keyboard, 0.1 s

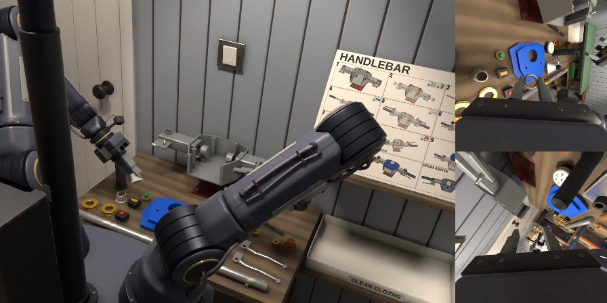R 74 660 983, -64 37 67, -35 64 -69, 50. L -214 715 1069, 68 71 -20, 56 -68 -48, 27. Base. Camera 850, 4 50 86, 100 -9 0

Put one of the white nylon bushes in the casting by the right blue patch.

R> a9 r4 s2 i2 l2 L> d19 r9 s8 k5 q5 l2 x27
